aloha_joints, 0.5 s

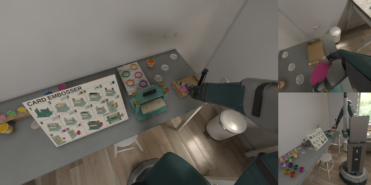R joints -40 19 126 3 114, 445 358 1020, 12 83 -55, 51 -53 -68, 81, tips 15 -2 124, 21 97 125, 4 91 125. Torso joints 681. Base. Head 48 58. Camera -14 224 1618, 36 39 -85, 74 -67 0
[-0.701, 0.327, 2.203, 0.053, 1.985, 0.85, 0.015, -0.002, 0.124, 0.021, 0.097, 0.125, 0.004, 0.091, 0.125, 0.681, 0.000, 0.000, 0.000, 0.836, 1.012]

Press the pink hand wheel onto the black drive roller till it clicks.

[-0.749, 0.443, 1.812, 0.810, 2.264, 0.67, 0.016, 0.010, 0.125, 0.020, 0.086, 0.126, 0.004, 0.090, 0.125, 0.681, 0.000, 0.000, 0.000, 0.834, 1.012]
